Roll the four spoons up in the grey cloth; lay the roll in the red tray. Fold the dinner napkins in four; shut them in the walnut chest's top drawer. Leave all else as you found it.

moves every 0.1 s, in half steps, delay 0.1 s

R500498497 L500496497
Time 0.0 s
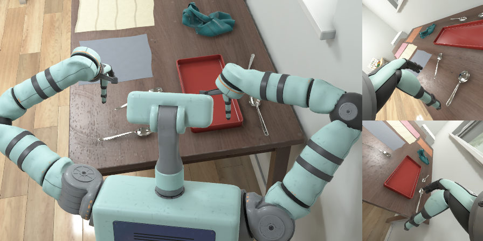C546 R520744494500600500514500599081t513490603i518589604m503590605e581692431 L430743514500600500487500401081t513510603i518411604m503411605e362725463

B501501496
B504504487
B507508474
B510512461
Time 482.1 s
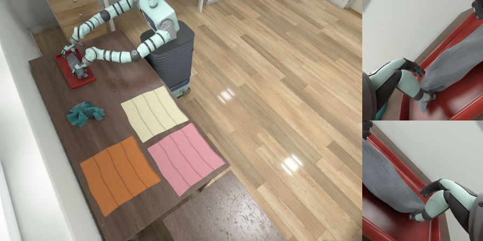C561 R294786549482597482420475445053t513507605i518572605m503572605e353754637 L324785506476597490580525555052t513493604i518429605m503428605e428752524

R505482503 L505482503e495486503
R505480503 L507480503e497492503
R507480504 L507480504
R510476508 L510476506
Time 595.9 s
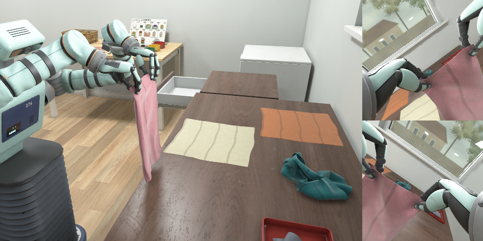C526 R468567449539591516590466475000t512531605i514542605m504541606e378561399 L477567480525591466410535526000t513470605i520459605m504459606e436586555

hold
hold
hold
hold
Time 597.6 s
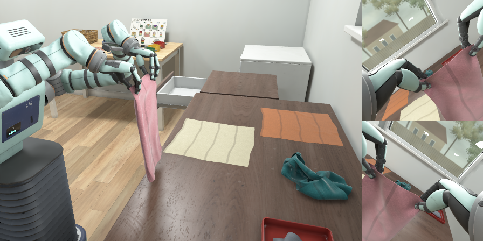C526 R468567449539590516590465475000t512531605i514542605m504541606e378561399 L477567480525591466410535526000t513470605i520459605m504459606e436586555

L496496503499500502500 B499509500
B499514500
B499518500
B499522500
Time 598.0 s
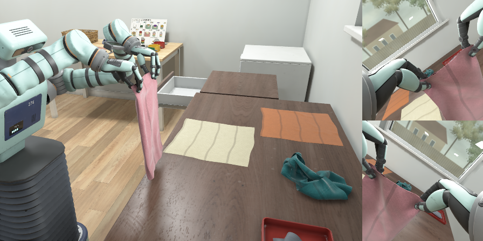C526 R469567453539590516590465475000t512531605i514542605m504541606e379561403 L478567484525591466410534526000t513470605i520459605m504459606e437586559

B498527500
L498498504 B498531500
B498534500
B498538500
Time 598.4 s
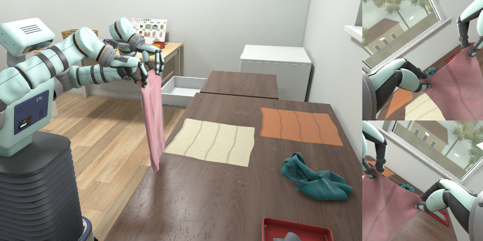C526 R472567465539590516590465475000t512531605i514542605m504541606e382561414 L481567496525591466410534526000t513470605i520459605m504459606e439586570

B498542500
B497545500
B497548500
B497552500
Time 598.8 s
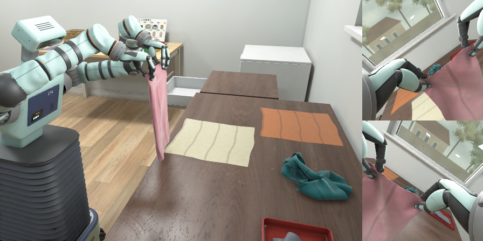C526 R476567484539590516590465475000t512531605i514542605m504541606e386561432 L485568515525591466410534526000t513470605i520459605m504459606e443586588

B497555500
B497557500
B496560500
B496562500
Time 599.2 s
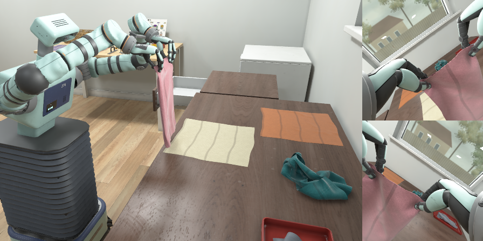C526 R482567508539590516590465475000t512531605i514542605m504541606e391561455 L490567539525591466410534526000t513470605i520459605m504459606e448586611

B496564500
B496567500
B496569500
B496570500
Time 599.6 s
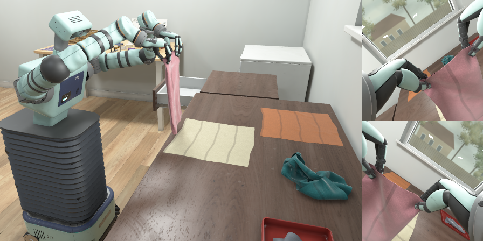C526 R488567537539590516590465475000t512531605i514542605m504541606e397561483 L496567568525591466410534526000t513470605i520459605m504459606e455586639

B496571500
B496572499
B496573499
B496573500
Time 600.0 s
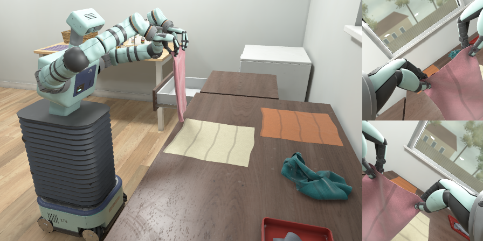C526 R495567568539590516590465475000t512531605i514542605m504541606e404561514 L504567599525591466410534526000t513470605i520459605m504459606e462586670

B496574501
B495574500
B495574500
B496573500
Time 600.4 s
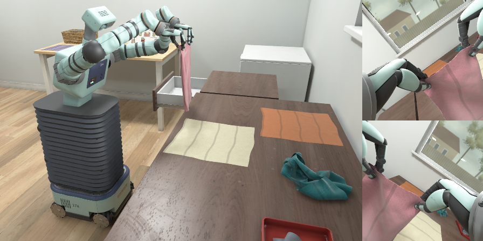C526 R502567600539591516590465475000t512531605i514542605m504541606e411561546 L511568631525591466410534526000t513470605i520459605m504459606e469586702

B496572500
B496572500
B496570500
B496569500
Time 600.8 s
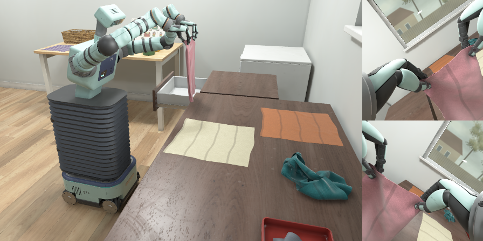C526 R509567632539591516590465475000t512531605i514542605m504541606e418561578 L518567662525591466410534526000t513470605i520459605m504459606e476586734

B496567500
B496566499
B496563499
B496561500
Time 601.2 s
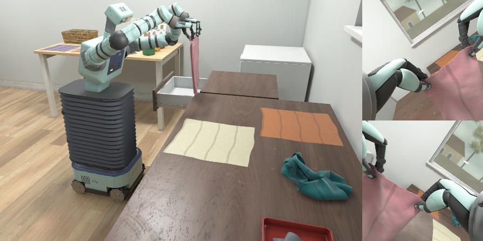C526 R516567661539591516590465474000t512531605i514542605m504541606e425561607 L524567691525591466410534526000t513470605i520459605m504459606e483586763

B497559500
B497555500
B497552500
B497550500
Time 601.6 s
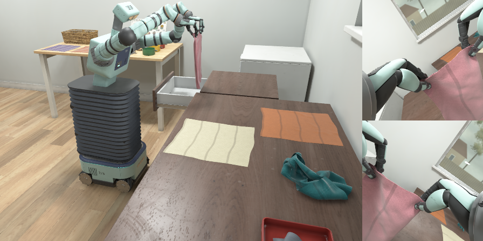C526 R522567686539591516590465475000t512531605i514542605m504541606e431561633 L530567717524591466410534526000t513470605i520459605m504459606e489586789

B497547500
B497543500
B498539500
B498535500
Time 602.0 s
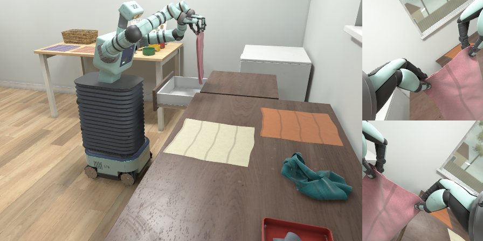C526 R526567706539591516590465475000t512531605i514542605m504541606e435561653 L535567737525591466410534526000t513470605i520459605m504459606e493586809

B498531500
B498528500
B499524500
B499519500
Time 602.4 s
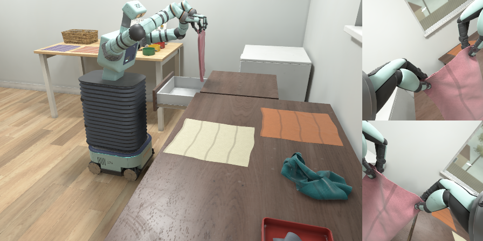C526 R529567719539591516590465474000t512531605i514542605m504541606e438561667 L538567749525591466410534526000t513470605i520459605m504459606e496586823

B499515500
B499511500
B500507500
hold
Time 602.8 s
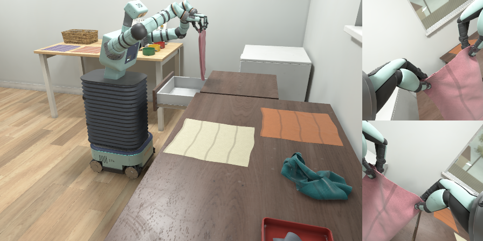C526 R530567725539591516590465475000t512531605i514542605m504541606e440561674 L539567756525591466410534526000t513470605i520459605m504459606e498586830

hold
hold
hold
hold
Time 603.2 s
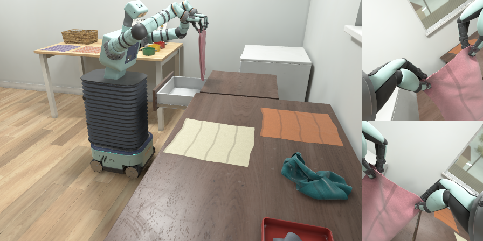C526 R530567724539590516590465474000t512531605i514542605m504541606e440561675 L539567755525591466410534526000t513470605i520459605m504459606e498586831

hold
hold
hold
hold
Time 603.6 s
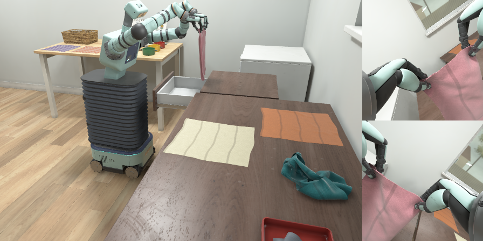C526 R530567725539591516590465474000t512531605i514542605m504541606e440561675 L539567755525591466410534526000t513470605i520459605m504459606e498586831

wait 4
R497498501
R495502504 L495502504
R495510509 L495510509
R495520513501498503500 L493520517501498503500
R494530520 L491528520
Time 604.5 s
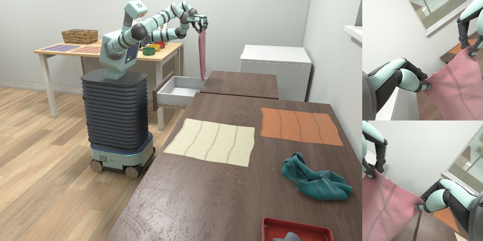C526 R530568725539590516590465474000t512531605i514542605m504541606e440561675 L539569756525591466410534526000t513470605i520459605m504459606e498587832

R494540524500498504500 L490538522501496503500
R494548524502498505500 L490544524502496505500
R495550518502498505500 L491550520502498508500
R493552512501498507500 L494552515502498508500
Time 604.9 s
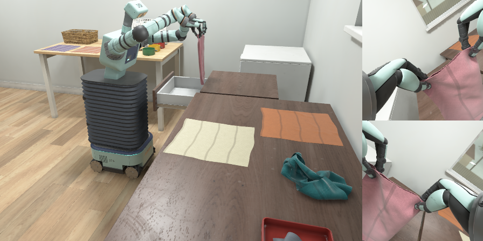C526 R529578730536592518592468476000t512531605i514542605m504541606e442564675 L537578761523592467408532524000t513470605i520459605m504459606e499592838

R496554507502500510500 L496554507502500508500
R499556502503500511500 L496556503502500508500
R498556499504500509500 L497556501503500511500
R497556501502500508500 L500556500503500511500
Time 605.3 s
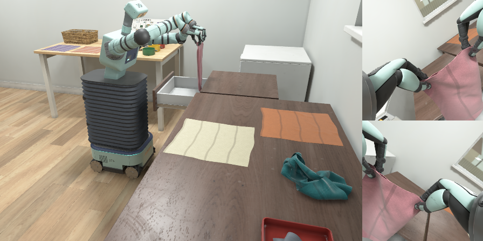C526 R529590732530594519594475476000t512531605i514542605m504541606e444568674 L537590763518593469406526524000t513470605i520459605m504459607e498599842

R497556501502500510500 L498556499502500508500
R497556501502500510500 L497556501502500508500
R496552500502500508500 L495550502502500510500e496536500
R493546501502500508500 L492544502502500510500
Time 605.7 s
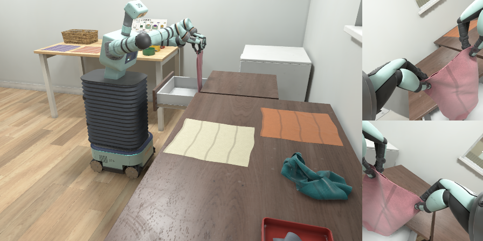C526 R529604732523595521595482475000t512531605i514542605m504541606e446574673 L537604763511595471405518524000t513470605i520459605m504459607e497606844

R486536504502500510500 L486536504503500511500
R479528505503500511500 L481530506503500511500
R475522505503500511500 L477522506503500511500
R474518506503500511500 L472518506503500511500
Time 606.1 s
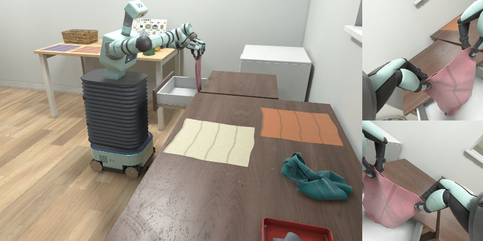C526 R526613733516596523596490475000t512531605i514542605m504541606e446577672 L534613764503596472404510524000t513470605i520459605m504459607e497610845

R471516507503500511500e498498499 L469514506503500511500
R471516507502500510500 L471514507503500511500
R471514507502498510500 L473516508502500510500
R473516508502498510500 L473518508502500508500
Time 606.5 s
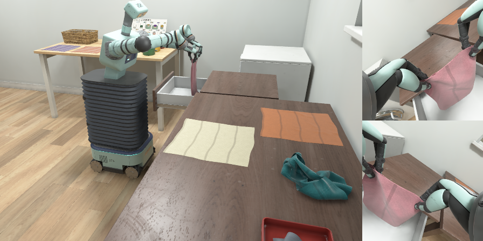C526 R520618734509597525597497475000t512531605i514542605m504541606e445577671 L528618765495597475403502525000t513470605i520459605m504459607e496610847

R474518506502500508500 L472516506502500508500
R472518506502500508500 L474516506502500508500
R472518506502500508500 L474518506502500508500
R474518506502500508500 L474518506502500508500
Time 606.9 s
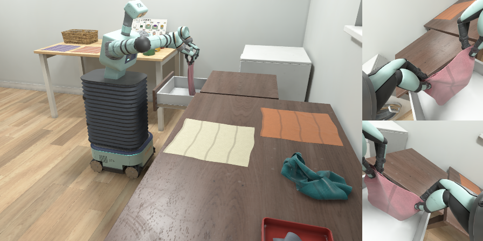C526 R514622736502596526597504476000t512531605i514542605m504541606e444578670 L522622767490597476403496524000t513470605i520459605m504459607e495611850

R474518506502500508500 L472518506502500508500
R474518506501500507500 L474518506501500507500
R476516507501500507500 L477516506501500507500e496516503
R481512506501500507500 L479512505501502507500
